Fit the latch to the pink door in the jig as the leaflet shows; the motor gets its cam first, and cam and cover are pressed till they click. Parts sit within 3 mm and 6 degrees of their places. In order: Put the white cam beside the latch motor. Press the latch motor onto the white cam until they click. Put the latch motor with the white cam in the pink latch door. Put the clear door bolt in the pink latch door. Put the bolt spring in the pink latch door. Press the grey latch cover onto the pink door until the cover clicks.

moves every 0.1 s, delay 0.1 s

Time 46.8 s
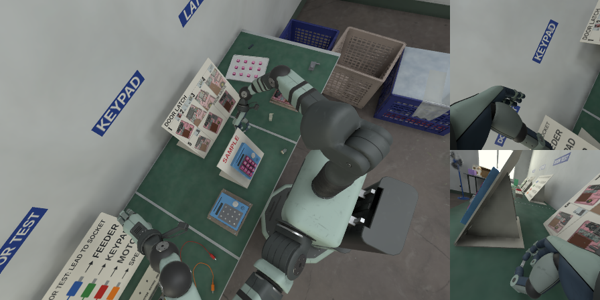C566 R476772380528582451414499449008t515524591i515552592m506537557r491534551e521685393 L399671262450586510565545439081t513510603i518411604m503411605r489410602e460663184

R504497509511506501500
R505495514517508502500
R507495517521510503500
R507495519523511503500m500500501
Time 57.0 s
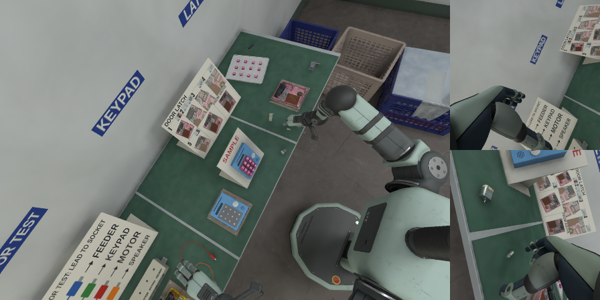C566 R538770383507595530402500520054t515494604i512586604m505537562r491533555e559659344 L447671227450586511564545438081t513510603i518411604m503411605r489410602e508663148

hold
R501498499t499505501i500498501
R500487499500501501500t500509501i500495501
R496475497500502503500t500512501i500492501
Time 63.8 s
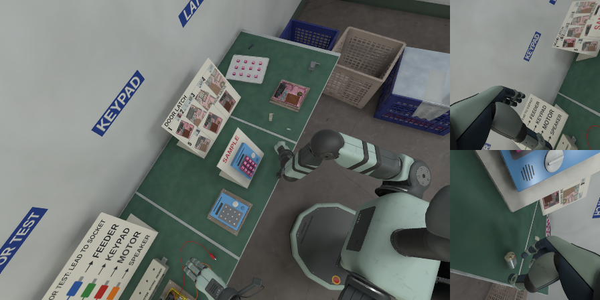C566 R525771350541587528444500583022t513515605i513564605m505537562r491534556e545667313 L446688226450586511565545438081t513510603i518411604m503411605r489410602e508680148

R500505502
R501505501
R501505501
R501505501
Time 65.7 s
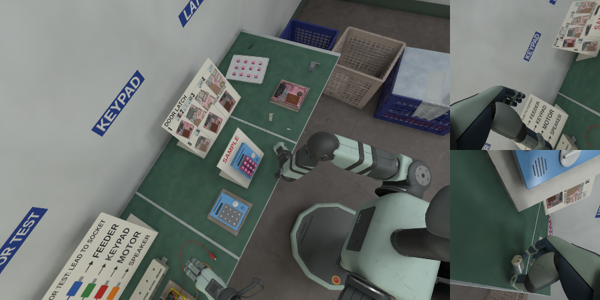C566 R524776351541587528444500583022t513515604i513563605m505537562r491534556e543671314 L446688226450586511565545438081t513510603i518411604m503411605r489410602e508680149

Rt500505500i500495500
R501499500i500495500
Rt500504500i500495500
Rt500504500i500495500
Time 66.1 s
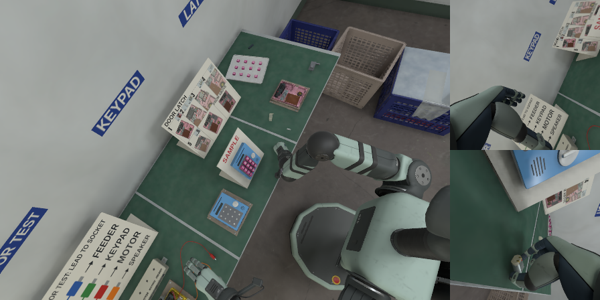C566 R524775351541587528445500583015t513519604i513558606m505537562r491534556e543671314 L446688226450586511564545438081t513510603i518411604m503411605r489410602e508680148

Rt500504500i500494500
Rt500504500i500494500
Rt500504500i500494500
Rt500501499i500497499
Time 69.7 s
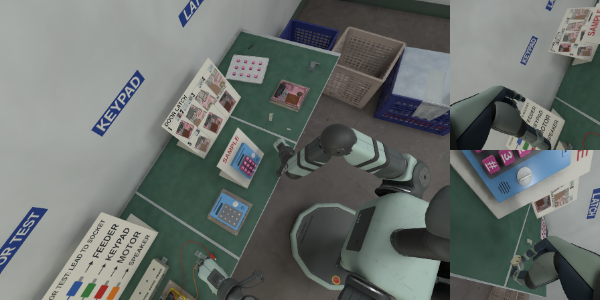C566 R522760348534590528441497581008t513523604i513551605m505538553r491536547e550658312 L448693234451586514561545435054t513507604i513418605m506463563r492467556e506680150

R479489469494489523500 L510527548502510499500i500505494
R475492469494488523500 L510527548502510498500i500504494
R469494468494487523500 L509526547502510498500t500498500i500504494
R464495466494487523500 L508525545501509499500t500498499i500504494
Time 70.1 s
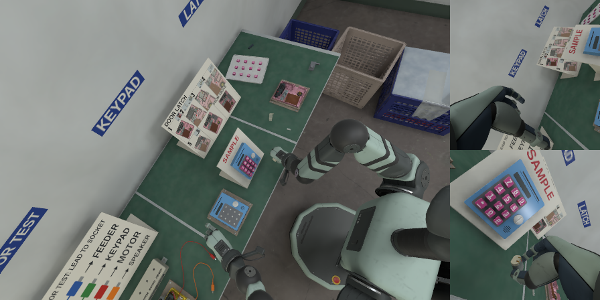C566 R511756334497598522431482570008t513523604i513551605m505538553r491536547e555652312 L451705255456587522552545428047t513503605i513425599m506463562r492467556e500676158

R465494462495486522500 L507520535501507499500t500498497i500504494
R469492457497485520500e488511488 L506513524501505499500t500497494i500504495
R476491451498485518500e486515493 L504505511501503500500t500496493i500505497
R481491452500486517500e486519499 Lt499496494i500505499e496504502
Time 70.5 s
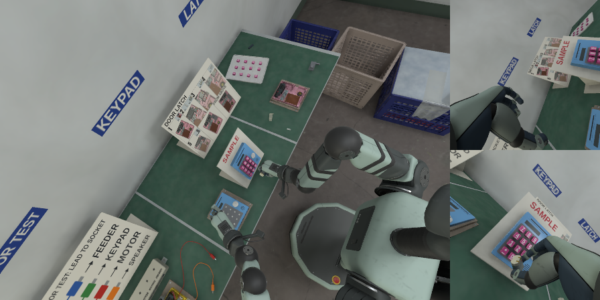C566 R495753316463592510426464557008t513523604i513551605m505538553r491536547e552655308 L453713269460588527546545423040t513499601i513431592m506463562r492467556e495675167

R488493462500488513500e488519503 Lt499495494i500505500
R493495475500492509500e491515505 Lt500495494i501505500
R497496489500496505500 Lt500496495i500505500
R500499497 Lt501496496i501505500
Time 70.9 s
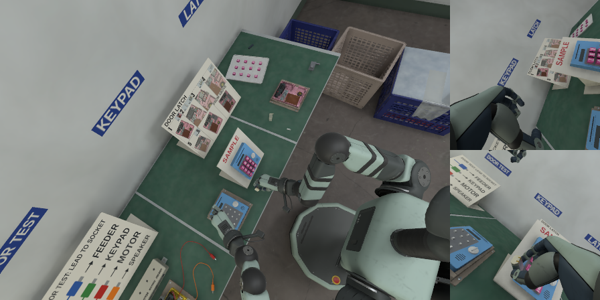C566 R489750301447585503425452545008t513523604i513551605m505538553r491536547e547662308 L453713269460587528546545423031t513493593i514437591m506463562r492467556e494676168

Lt501495498i501505500
Lt500495499i500505500
Li500505500
Lt500495500i500505500
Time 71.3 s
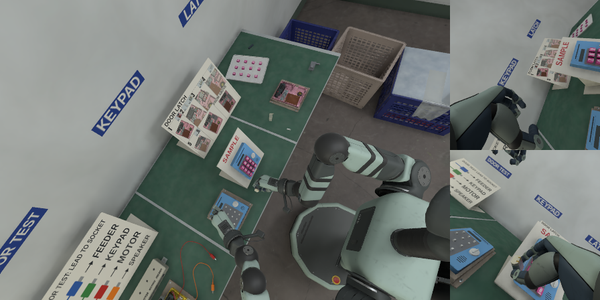C566 R489750301447585503425451545008t513523604i513551605m505538553r491536547e546662308 L453713269460587528546545423022t513488591i514443591m506463562r492467556e494676167

Lt501495500i501505500
R502499501 Lt501495500i501505500
Lt501495500i501505500
Lt501495500i501505500
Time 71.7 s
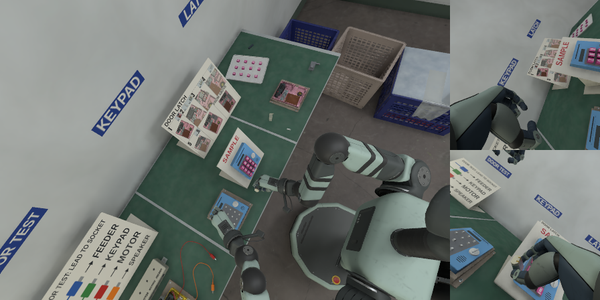C566 R489750301447585503425451545008t513523604i513551605m505538553r491536547e546662308 L453713269460587528546545423014t514482591i515449592m506463562r492467556e494676167

Lt500495500i500505500
Lt500495499i500505500
Lt500495500i500505500
Lt500495500
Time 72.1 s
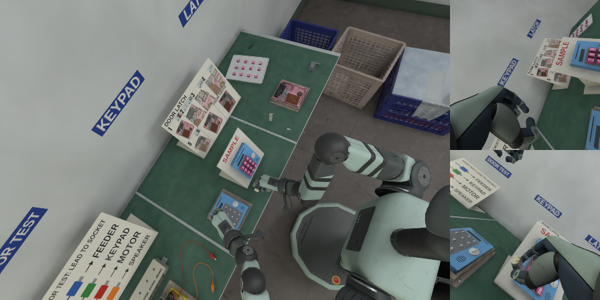C566 R489750301447585503425451545008t513523604i513551605m505538553r491536547e546662308 L453713269460587528546545423005t514476591i516455592m506463562r492467556e494676167

Lt500496500
Lt500495500 B500497500
Lt500495500 B501490500
Lt500495500 B502481500
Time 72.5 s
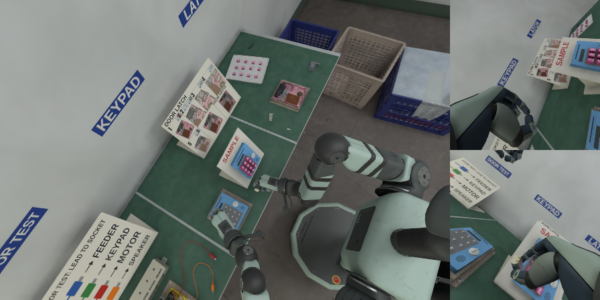C566 R489750302447585503425451545008t513523604i513551605m505538553r491536547e547662308 L453713269460587528546545423000t514471591i516457592m506463562r492467556e494676168

Lt500495500 B503472500
Lt500495500 B504463500
Lt501499499i501502499 B504456500
L502499501t501498498i501504498m500500498r500499498 B505450500
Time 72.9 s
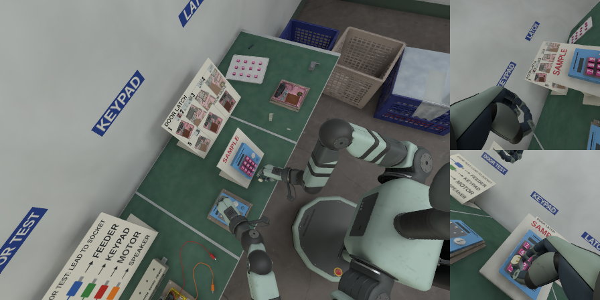C566 R495750314447585503425451545008t513523604i513551605m505538553r491536547e551662319 L459713282460587528546545423000t514466591i516457592m506463562r492467556e499676179

Lm500500497r500500498 B505444501
Li500503498r500500497 B506439501
R502500501 Lm500500497 B506435500
Lr500500498 B507432500
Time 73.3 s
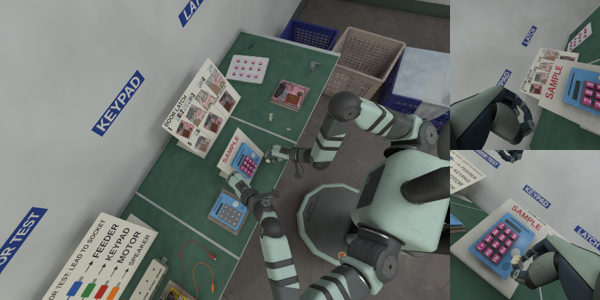C566 R505750337447585503425451545008t513523604i513551605m505538553r491536547e561662341 L470713305460587528546545423000t514467591i516458591m506463560r492466553e509676200

Lr500499498 B507431500
B507432500
Li500501499 B507433500
B506435501
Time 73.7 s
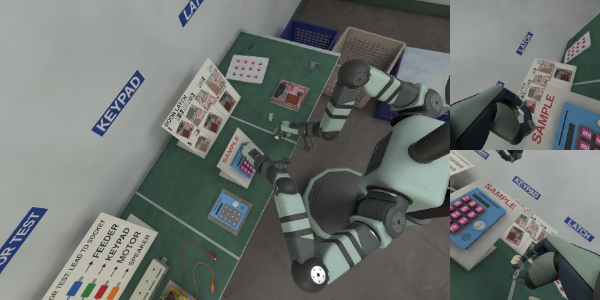C566 R518750365447585503425451545008t513523604i513551605m505538553r491536547e574662368 L482713333460587528546545423000t514467591i516458591m506463558r492465551e522676228

B506439501
Lt500498499m500500499 B505444500
B505450500
B504457500
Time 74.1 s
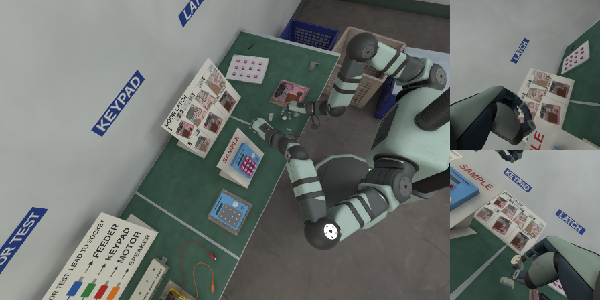C566 R528750389447585503425451545008t513523604i513551605m505538553r491536547e585662393 L493713356460587527546545423000t514467590i516458591m506463557r492465551e533676252

B504464500
B503472500
B502481500
B501490500
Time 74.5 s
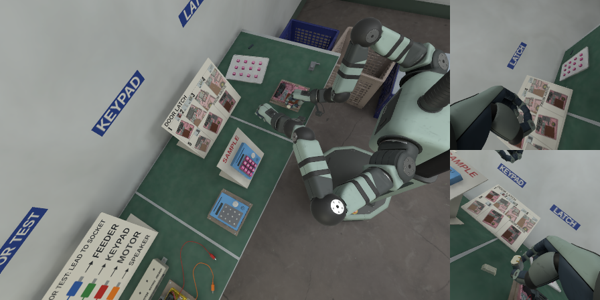C566 R534750402447585502425451545008t513523604i513551605m505538553r491536547e591662408 L499713370460587527546545423000t514467590i516458591m506463557r492465551e540676267

hold
hold
hold
hold
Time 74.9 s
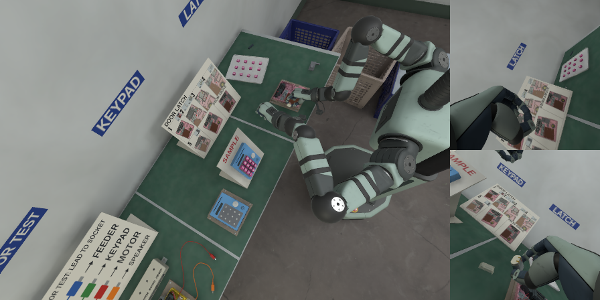C566 R535750403447585503425451545008t513523604i513551605m505538553r491536547e592662410 L499713371460587528546545424000t514467590i516458591m506463557r492465551e541676269

hold
R500504498494498500500 L509511505497501497500i501501499
R498510493488496499500 L516525507495502494500
R496514491482495498500e512506542 L522536510493503491500t501499499
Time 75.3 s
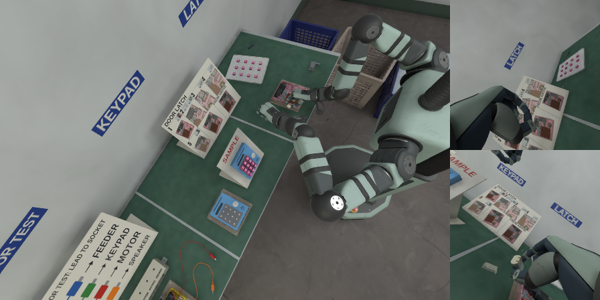C566 R534752402447585497424454546008t513523604i513551605m505538553r491536547e593662412 L502717372463589526546542422000t514467590i516457591m506463557r492465551e540676270

R495516489479493498500e514513550 L526543512491503489500
R494516488477492499500e510517540 L528547513490503488500i500502499
R493516487477492499500e503520525 L529548513489503488500
R493516486477492499500 L529548512489504487500
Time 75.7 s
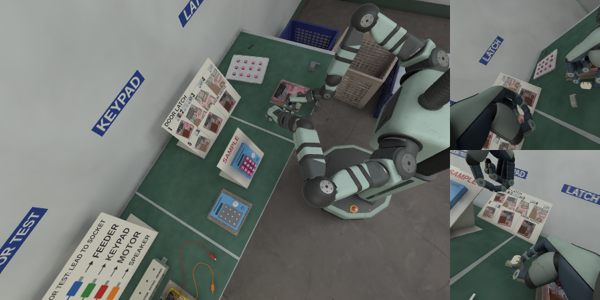C566 R532759396452581466418472551008t513523604i513551605m505538553r491536547e597667430 L513736377480597514548523415000t515467590i517458591m506463557r492465551e536675280

R493517486476492499500 L528547511490504487500t500498499
R493518486476492499500 L523538509492503489500
R494519487476492499500 L517526507495502492500
R496515489481494499500 L509513504497501496500e496509510
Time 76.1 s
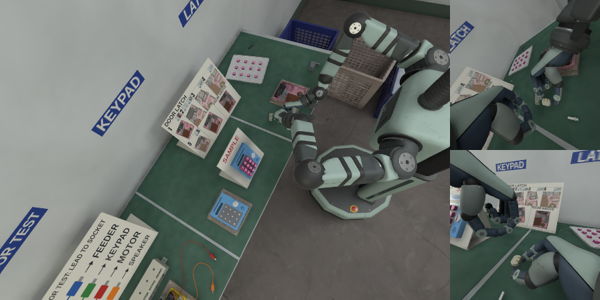C566 R528767389459564435412492547008t513523604i513551605m505538553r491536547e596680437 L524755381498600501546502411000t515467590i517458591m506463557r492465551e532678294

R498510492487496499500 Le498505504
R499505495493497500500
hold
hold
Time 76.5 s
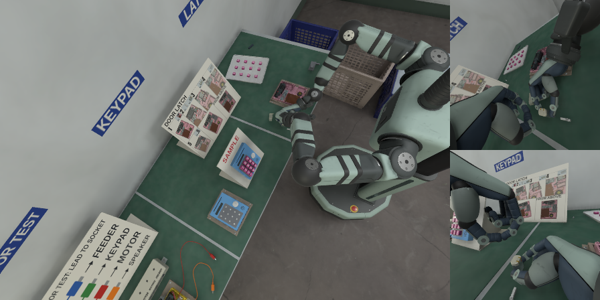C566 R527770386464553423410500543008t513523604i513551605m505538553r491536547e595690440 L525757381500600500546500411000t515467590i517458591m506463557r492465551e531679296

L501499500
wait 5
R501499499
hold
R500499499
hold
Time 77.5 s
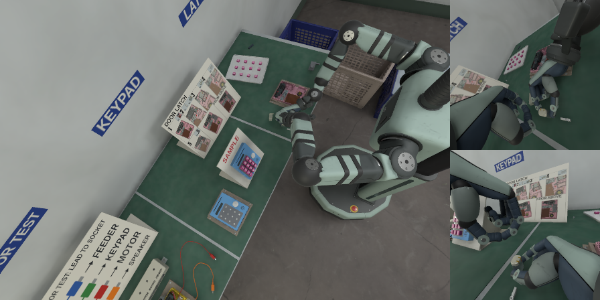C566 R527770386464553423410500543008t513523604i513551605m505538553r491536547e595691440 L525757381500600500546500411000t515467590i517458591m506463557r492465551e531679296

hold
R504499499
R507500497499500500500
R509500496
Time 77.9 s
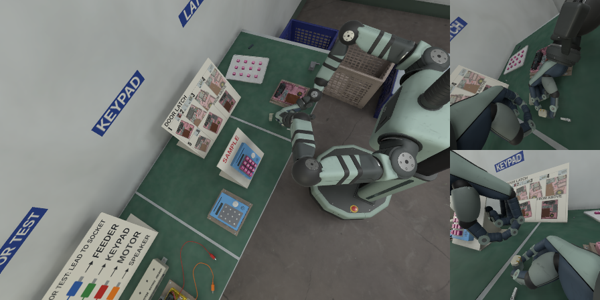C566 R527770385464553423410500543008t513523604i513551605m505538553r491536547e595691440 L525757381500600500546500411000t515467590i517458591m506463557r492465551e531679296

R510501496
R511501496499500500500
R511501495
R511501495499500501500
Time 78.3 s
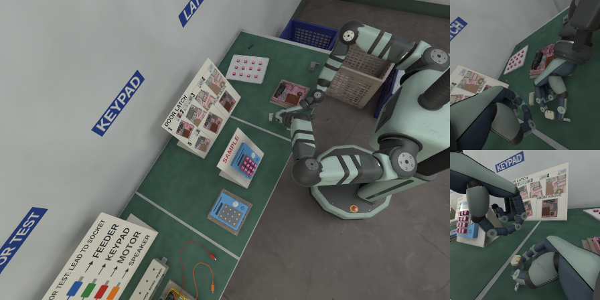C566 R531771384464552422410501543008t513523604i513551605m505538553r491536547e595691441 L525757381500600500546500411000t515467590i517458591m506463557r492465551e531679296

R510502496499500501500
R507503498
R503503498
R502502499
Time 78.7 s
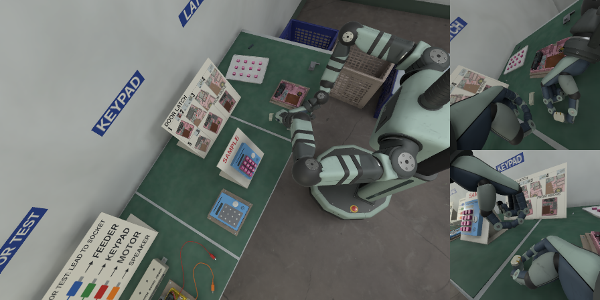C566 R535772382463551422410501543008t513523604i513551605m505538553r491536547e596693441 L525757381500600500546500411000t515467590i517458591m506463557r492465551e531679296

hold
hold
R501500500
hold
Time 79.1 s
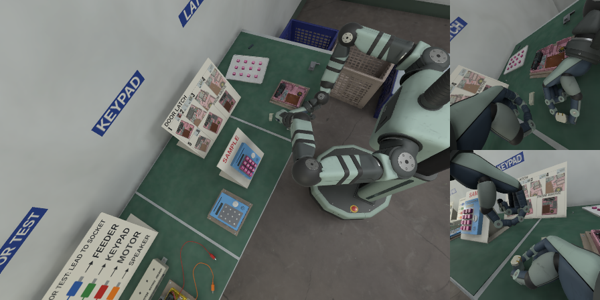C566 R535772382463551422410501543008t513523604i513551605m505538553r491536547e596694441 L525757381500600500546500411000t515467590i517458591m506463557r492465551e531679296

R501501500
hold
R501501500
R501501500 Li500502499
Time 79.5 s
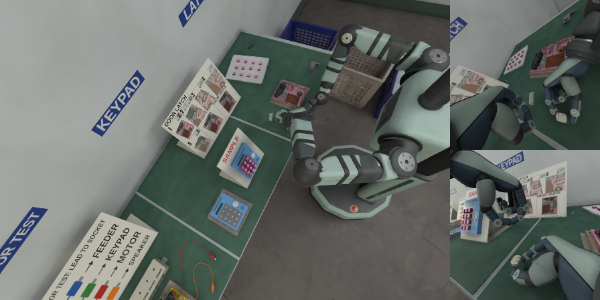C566 R535773382463551422410501543008t513523604i513551605m505538553r491536547e596695441 L525757381500600500546500411000t515467590i517458591m506463557r492465551e531679296

R501501500
R501501500
R501501499
R501501499
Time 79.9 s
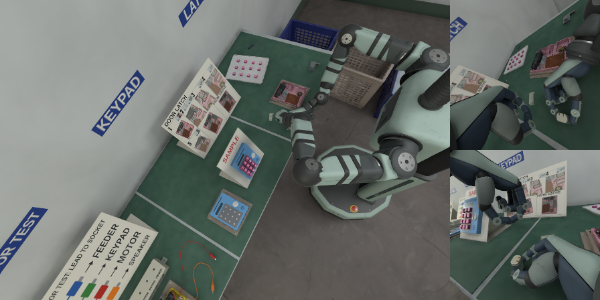C566 R535774382463551422410501543008t513523604i513551605m505538553r491536547e595695441 L525757381500600500546500411000t515467590i517458591m506463557r492465551e531679296

R501502500
R501502500
R501499500
hold
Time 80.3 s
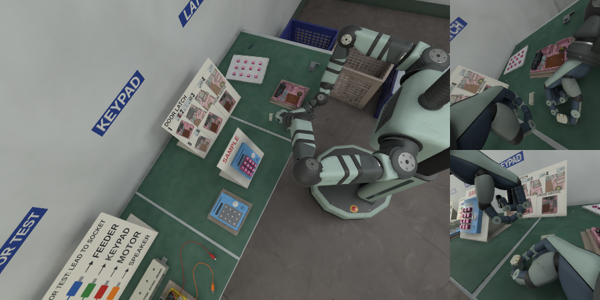C566 R535774382463550422410501543008t513523604i513551605m505538553r491536547e595696441 L525757381500600500546500411000t515467590i517458591m506463557r492465551e531679296

hold
hold
hold
hold
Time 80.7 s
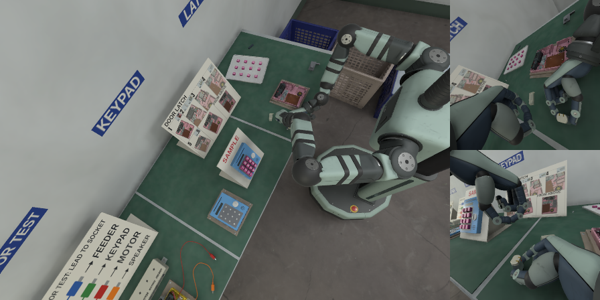C566 R535774382463551422410501543008t513523604i513551605m505538553r491536547e595696441 L525757381500600500546500411000t515467590i517458591m506463557r492465551e531679296

R501499500500499500500 L504503499
R501499500500497500500 L507507499
L509510498
L511512498
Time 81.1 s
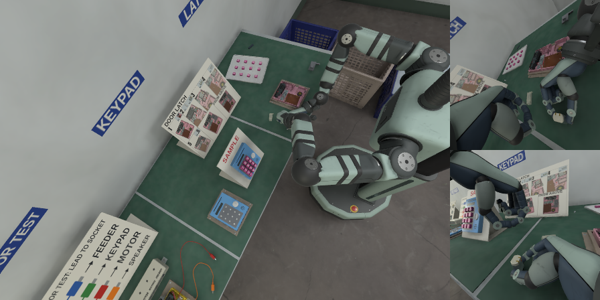C566 R535774382465551421409501541008t513523604i513551605m505538553r491536547e595695441 L527759381500600500546500411000t515467590i517458591m506463557r492465551e530680297

L512513498
L511513498
L511513498
L510514498
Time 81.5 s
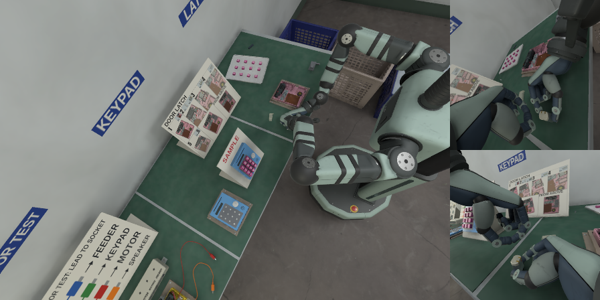C566 R535774382465551421409501541008t513523604i513551605m505538553r491536547e595695441 L531765380500600500546500411000t515467590i517458591m506463557r492465551e530683298

L506511499
L503508499
L501506500
L501504500
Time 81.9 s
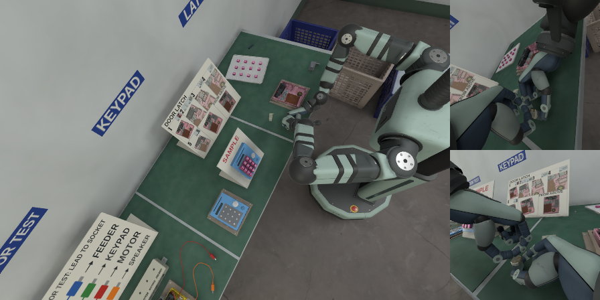C566 R535774382465551421409501541008t513523604i513551605m505538553r491536547e595695441 L533770380500600500546500411000t515467590i517458591m506463557r492465551e529686299

L501504500
L501504500
L501504500
L501505499t500497499i500502499
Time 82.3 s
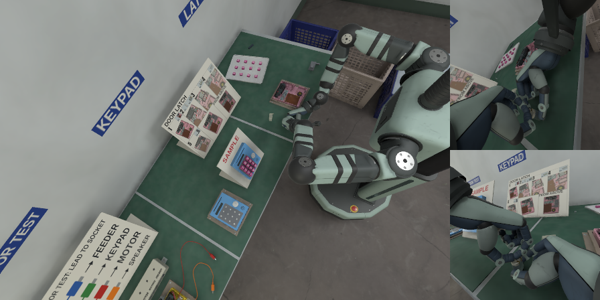C566 R535774382465551421409501541008t513523604i513551605m505538553r491536547e595695441 L533771380500600500546500411000t515467590i517458590m506463557r492465551e529687300

L500507499t501495498i501504498r500500499
L500508498t501494498i501505498m500500498r500499498
L501509498t501493498
L501510498m500500498r500499498
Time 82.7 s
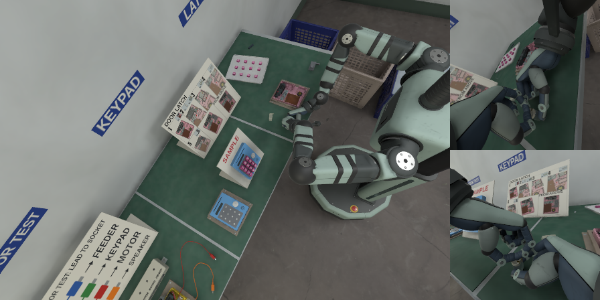C566 R535774382465551421409501541008t512524604i513551605m505538553r491536547e595695441 L533772380499600501546501411000t515466589i519459589m506463556r491465549e528687300

Lm500500498r500499498
Lt501494499
Lm500499498
hold
hold
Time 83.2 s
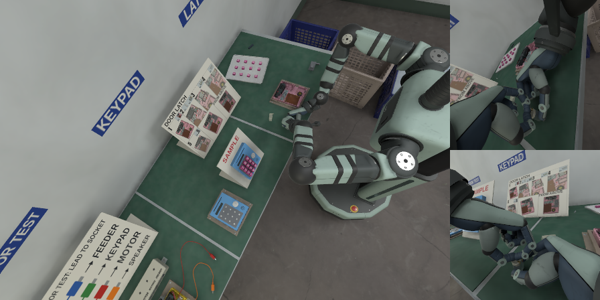C566 R535774382465551421409501541008t512524604i513551605m505538553r491536547e595695441 L533772380499600501546501411000t515466588i519460589m506462553r491464547e528688300

L502502497
L502493497e501496498
R500499500 L501481497e502491493
L499471495t501494497
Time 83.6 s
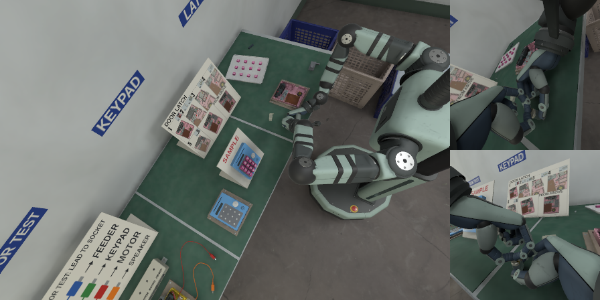C566 R535774382466550421409501541008t513524604i513551605m505538553r491536547e595695441 L533770380500600500546500411000t514466590i520459590m506462553r491464547e529687299

R502495500 L496470489
R502491500 L493472485
R501487500 L491475482
R500485500 L490478482
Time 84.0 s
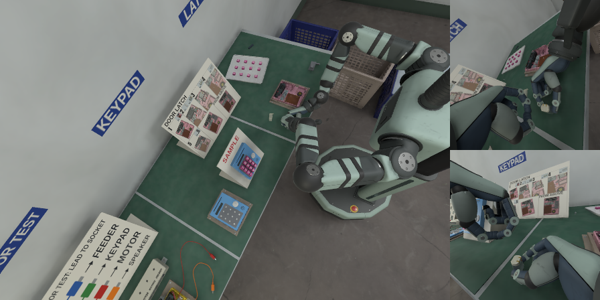C566 R535771382465551421409501541008t513524604i513551605m505538553r491536547e596693441 L531757375500600500546500411000t514466590i520460590m506462553r491464547e531680292

R501487500 L492482485
R501490500 L495487490t501499499i497500500r500500499
L498494495m500501501r500501501
L500498499m500501503r500501502
